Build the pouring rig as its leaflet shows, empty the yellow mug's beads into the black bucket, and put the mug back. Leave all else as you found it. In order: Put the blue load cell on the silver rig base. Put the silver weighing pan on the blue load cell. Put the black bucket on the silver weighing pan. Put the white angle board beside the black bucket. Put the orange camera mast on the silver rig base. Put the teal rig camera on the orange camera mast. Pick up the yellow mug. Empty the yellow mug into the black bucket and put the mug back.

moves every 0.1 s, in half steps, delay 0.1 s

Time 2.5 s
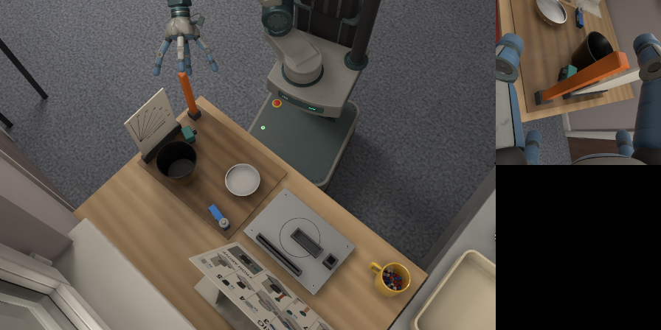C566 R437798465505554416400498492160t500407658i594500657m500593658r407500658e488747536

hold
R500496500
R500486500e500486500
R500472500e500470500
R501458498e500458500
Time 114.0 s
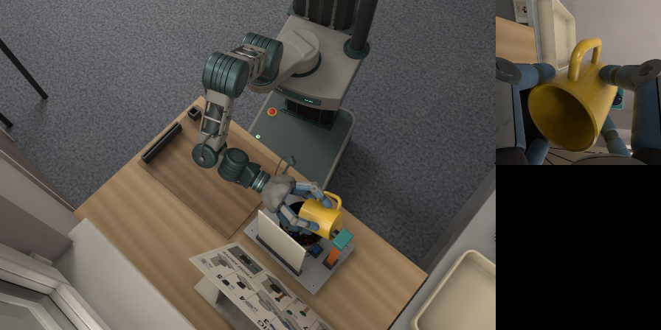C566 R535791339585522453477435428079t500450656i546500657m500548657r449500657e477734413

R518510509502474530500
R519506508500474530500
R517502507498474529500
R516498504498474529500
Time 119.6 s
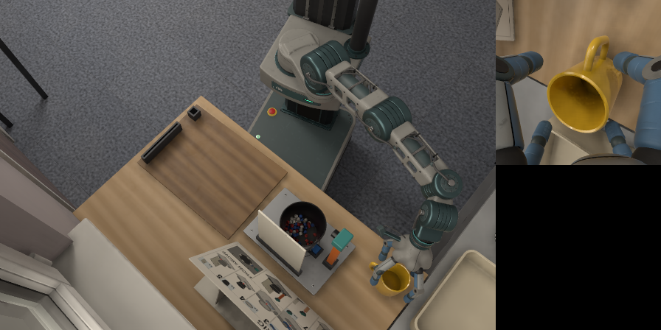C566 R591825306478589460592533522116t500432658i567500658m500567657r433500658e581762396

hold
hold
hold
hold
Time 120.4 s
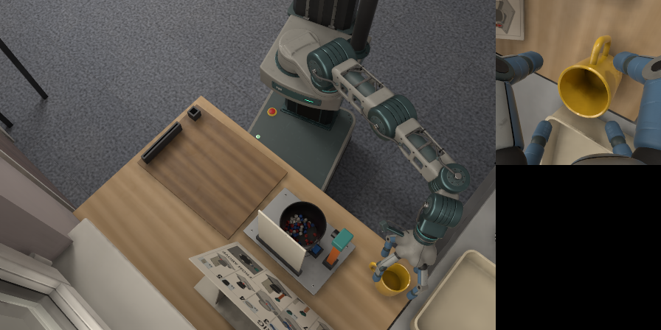C566 R591820308477589460592533523116t500432658i567500658m500567657r433500658e583759397

R495468531501498489500
R496456541500498487500
R495446556502498483500
R496448568503496481500
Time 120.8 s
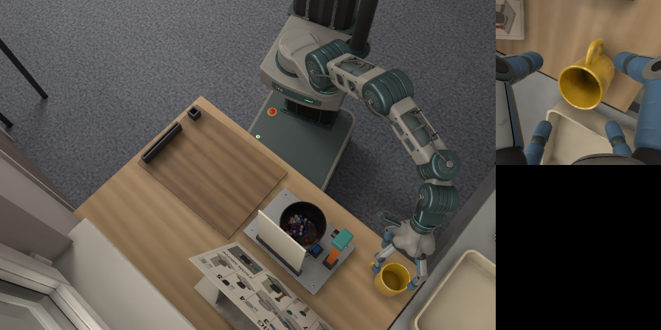C566 R590813314484590460593527524116t500432658i567500658m500567657r433500658e575738404

R498454572503496481500
R504456574503496481500
R504460570504496484500
R503468558504498488500
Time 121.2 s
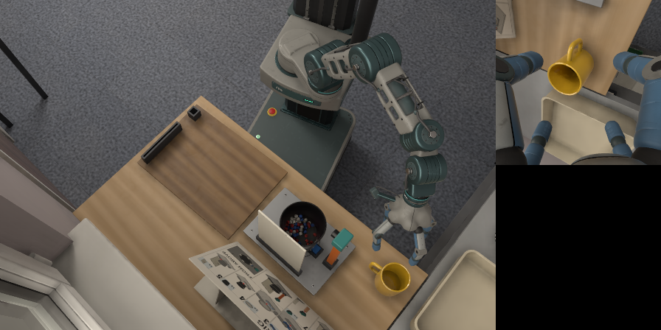C566 R591802328497591460595515526116t500432658i567500658m500567657r433500658e565722417

R502480539503498490500
R501490519
hold
R500500500502500501500
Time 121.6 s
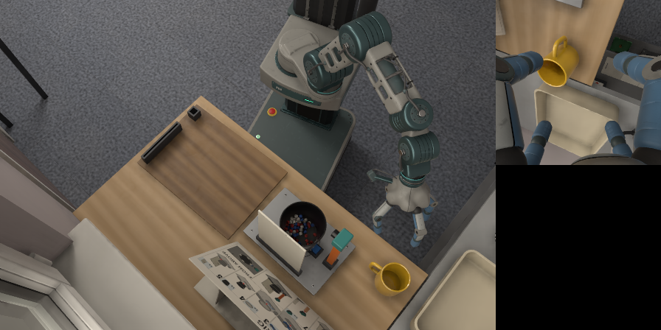C566 R592798337504592460596508528116t500432658i567500658m500567657r433500658e560716425

R500500500
hold
hold
hold
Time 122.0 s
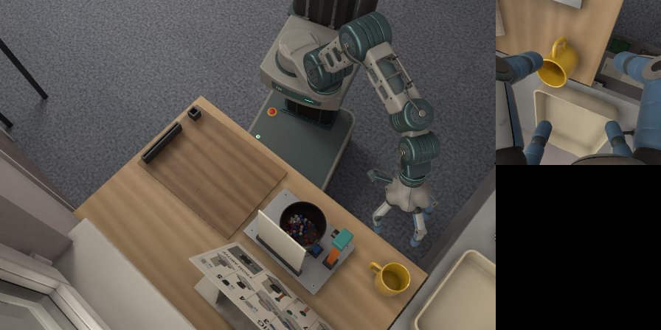C566 R592798337504592461596508528116t500432658i567500658m500567657r433500658e560716425

hold
hold
hold
hold
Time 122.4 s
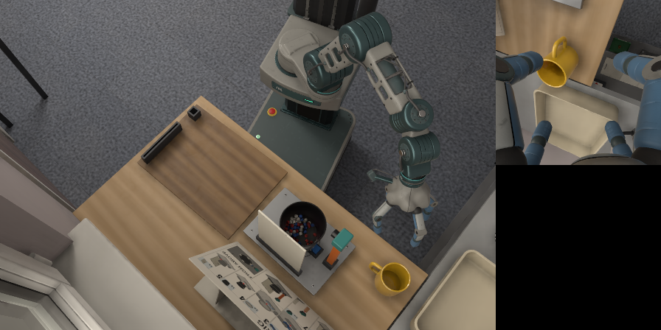C566 R592798337504592461596508528116t500432658i567500658m500567657r433500658e560716425

hold
hold
hold
hold
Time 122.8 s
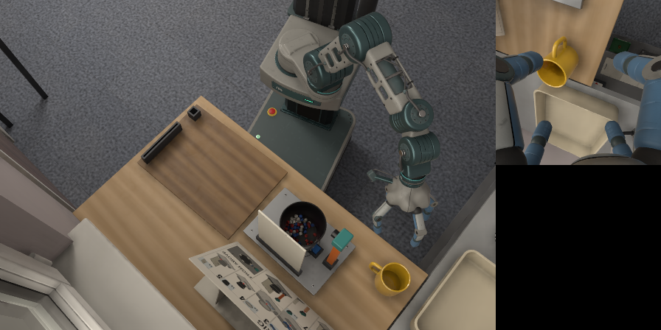C566 R592798337504592461596508528116t500432658i567500658m500567657r433500658e560716425

done
